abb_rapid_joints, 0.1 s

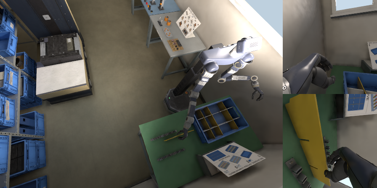R joints 30 29 7 54 -6 -31 -61, 552 -567 915, 3 -71 -70, 98 15 -11, 25, tips 15 27 125, 21 67 125, 4 67 125, -13 67 121, -27 69 109. L joints 24 6 27 112 54 -71 -13, 469 364 1143, 59 -41 -69, -79 -44 -42, 25, tips 15 -27 124, 21 -67 125, 4 -67 125, -12 -67 122, -28 -70 109. Torso joints 755. Base. Camera 470 -1108 2326, -34 20 -92, 33 94 8
T_ROB_R: MoveAbsJ [30.0,28.6,7.0,54.2,-6.4,-31.2,-60.8], vmax, fine, tool0;
T_ROB_R: g_MoveTo 24.6;
T_ROB_R: Set_thumb [14.6,27.1,124.6];
T_ROB_R: Set_index [21.2,66.8,125.4];
T_ROB_R: Set_middle [4.0,66.6,125.1];
T_ROB_R: Set_ring [-12.9,66.8,121.4];
T_ROB_R: Set_little [-27.4,69.4,109.0];
T_ROB_L: MoveAbsJ [23.7,5.9,27.4,112.4,53.8,-70.6,-13.0], vmax, fine, tool0;
T_ROB_L: g_MoveTo 24.7;
T_ROB_L: Set_thumb [15.1,-27.1,124.1];
T_ROB_L: Set_index [21.0,-66.8,125.5];
T_ROB_L: Set_middle [4.1,-66.9,125.4];
T_ROB_L: Set_ring [-12.5,-67.4,121.7];
T_ROB_L: Set_little [-27.7,-69.7,109.3];
Set_torso [754.8];
Set_base [0.0,0.0,0.0];

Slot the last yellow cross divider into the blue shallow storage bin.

T_ROB_R: MoveAbsJ [30.3,29.0,7.0,49.8,-6.7,-27.2,-60.5], vmax, fine, tool0;
T_ROB_R: g_MoveTo 24.3;
T_ROB_R: Set_thumb [14.7,26.9,124.6];
T_ROB_R: Set_middle [4.0,66.5,125.1];
T_ROB_R: Set_ring [-12.9,66.9,121.4];
T_ROB_R: Set_little [-27.3,69.6,109.0];
Set_base [0.0,-0.2,0.0];
